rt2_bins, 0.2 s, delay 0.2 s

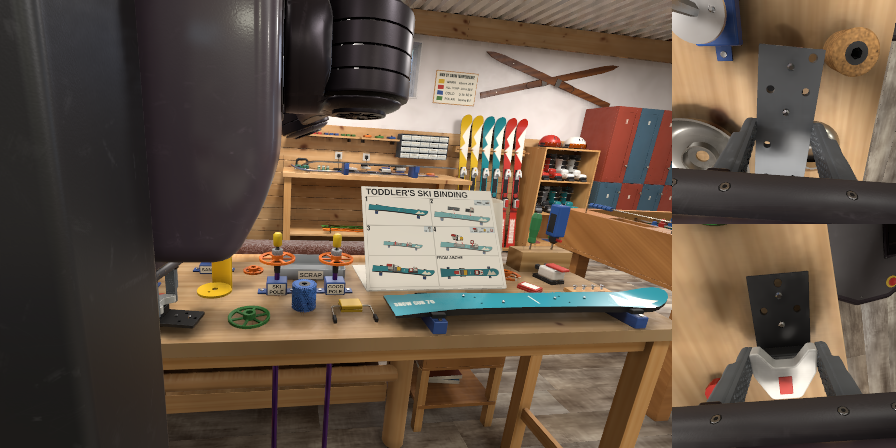R 365 92 47, 0 0 -100, -98 17 0, 57. L 464 333 146, 0 0 -100, -99 10 0, 51. Base. Camera -286 -148 385, 96 -15 -24, -14 -99 6

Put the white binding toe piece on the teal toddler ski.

0 128 128 155 128 128 128 145 128 128 128 128 128 128 160 128 128 128
